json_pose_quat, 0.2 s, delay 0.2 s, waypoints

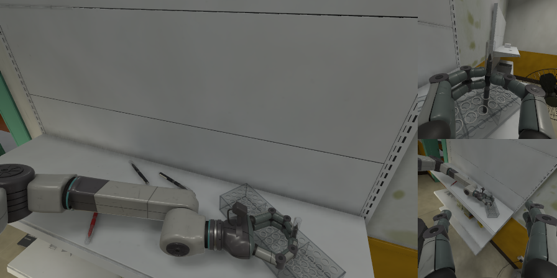R 470 -59 369, 14 93 -35, 95 -2 32, 126, tips 0 -75 146, 12 74 147, -12 74 147. L 614 293 96, 90 -44 1, -44 -90 3, 5, tips 0 12 129, 12 -10 130, -12 -10 130. Camera 335 80 523, 33 78 -53, 92 -39 0
{"right": {"position": [0.470, -0.059, 0.369], "rotation": [0.292, -0.519, -0.636, -0.490], "gripper": 0.126, "thumb": [0.000, -0.075, 0.146], "index": [0.012, 0.074, 0.147], "middle": [-0.012, 0.074, 0.147]}, "left": {"position": [0.614, 0.293, 0.096], "rotation": [0.171, 0.686, -0.149, 0.691], "gripper": 0.005, "thumb": [0.000, 0.012, 0.129], "index": [0.012, -0.010, 0.130], "middle": [-0.012, -0.010, 0.130]}}

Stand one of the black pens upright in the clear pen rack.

{"right": {"position": [0.471, -0.059, 0.369]}, "left": {"gripper": 0.008, "thumb": [0.000, 0.013, 0.129], "index": [0.012, -0.012, 0.130], "middle": [-0.012, -0.012, 0.130]}}
